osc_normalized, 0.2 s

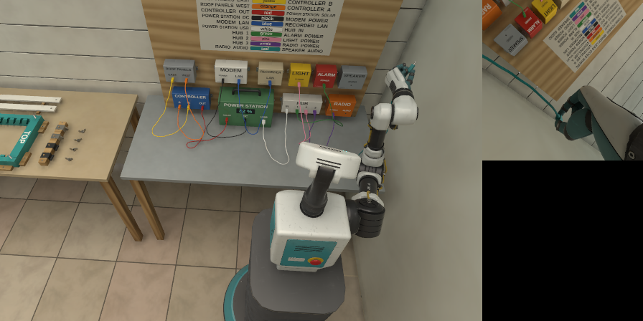R 519 -371 1437, 70 -70 11, 71 71 0, 1, tips 15 35 124, 17 58 125, 7 45 63, -10 42 56, -22 42 52. Base. Camera -468 183 2168, 60 2 -80, 5 -100 1

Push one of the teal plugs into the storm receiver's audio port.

[-0.002, 0.003, 0.001, 0.000, 0.000, 0.000, 1.00, 0.000, 0.000, 0.000, 0.000, 0.000, 0.000, 0.000, 0.000, 0.000, 0.000, 0.000, 0.000, 0.000, 0.000, 0.000, 0.000, -0.110, 0.000]
